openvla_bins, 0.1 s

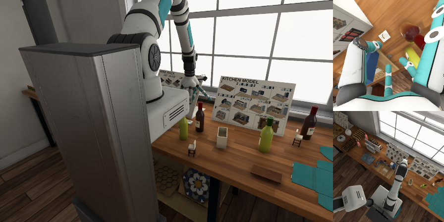R 140 -69 1087, 6 90 44, -62 38 -69, 59, tips 0 -38 147, 113 -37 129, 22 31 146, -22 30 147, -107 -35 134. Base. Camera 614, -6 -89 -45

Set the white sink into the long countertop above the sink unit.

127 140 138 128 128 128 95 128 128 128 128 128 128 128 128 128 128 128 128 128 128 128 128 128 128
